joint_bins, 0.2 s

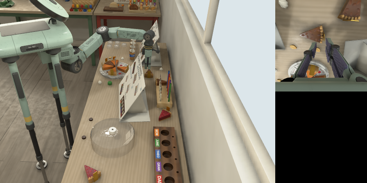R joints -33 108 87 84 73 95 -22, 776 -107 105, 0 0 -100, -51 -86 0, 26. Torso joints 600. Base. Camera -129 -1572 1045, 40 72 -57, 88 -48 2

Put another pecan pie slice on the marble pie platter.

136 127 130 121 129 128 128 56 128 128 128 128
